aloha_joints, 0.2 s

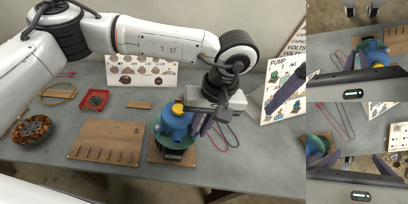R joints 102 57 -83 103 -80 105 -126, 441 -287 278, 0 0 -100, -11 -99 0, 128. L joints 98 4 -94 92 -82 86 -84, 392 -55 183, 0 0 -100, -15 99 0, 18. Torso joints 373. Base. Head 15 48. Camera 146 20 560, 65 17 -74, 26 -97 0
[1.710, 0.071, -1.643, 1.604, -1.435, 1.505, -1.469, 0.14, 1.772, 0.989, -1.446, 1.793, -1.391, 1.828, -2.191, 1.00, 0.373, 0.000, 0.000, 0.000, 0.264, 0.836]

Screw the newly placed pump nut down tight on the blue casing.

[1.733, 0.060, -1.669, 1.593, -1.412, 1.480, -1.174, 0.14, 1.771, 0.989, -1.447, 1.794, -1.391, 1.826, -2.191, 1.00, 0.373, 0.000, 0.000, 0.000, 0.266, 0.835]
